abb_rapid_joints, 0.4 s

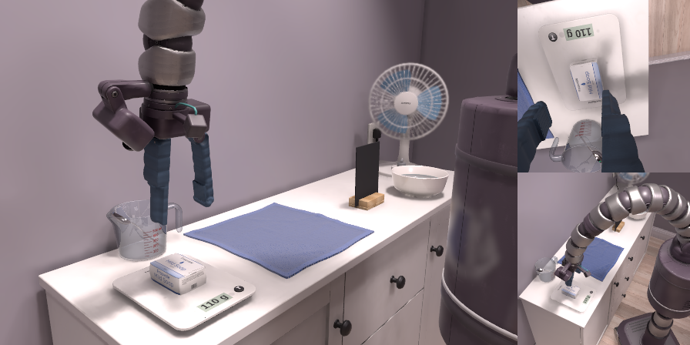R joints -68 17 -14 22 19 10 30, 162 564 161, 12 12 -99, -71 71 0, 78. Torso joints 334. Camera -505 426 396, 97 -3 -24, -3 -100 -1
MoveAbsJ [-68.3,16.8,-13.6,22.5,19.2,10.4,29.7], vmax, fine, tool0;
g_MoveTo 78.2;
Set_torso [333.9];

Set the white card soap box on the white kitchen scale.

Stop;
